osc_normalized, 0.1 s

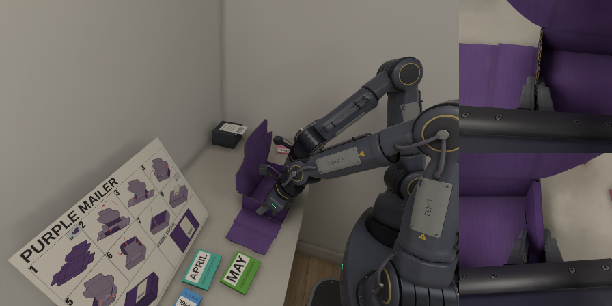R 452 -141 31, 38 -25 -89, 3 -96 28, 22. L 453 72 26, 50 1 -87, 2 -100 0, 3. Base. Camera 261 641 628, 40 -74 -54, -88 -48 0

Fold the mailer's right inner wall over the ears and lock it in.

[0.001, -0.005, -0.005, -0.062, -0.005, -0.001, 1.00, 0.000, 0.000, 0.000, 0.000, 0.000, 0.000, 1.00, 0.000, 0.000, 0.000]
